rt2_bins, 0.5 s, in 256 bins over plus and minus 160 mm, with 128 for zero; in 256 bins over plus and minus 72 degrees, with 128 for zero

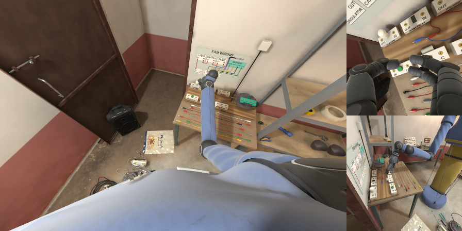R 898 -354 956, 44 -4 -90, -74 -58 -34, 20, tips 0 -22 159, 15 21 160, -15 21 160. Base. Camera 126 -11 1734, 53 -4 -85, -8 -100 0

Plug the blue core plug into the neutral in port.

0 136 98 117 147 143 69 221 128 128 128 128 128 128 128 128 128 128 128 128
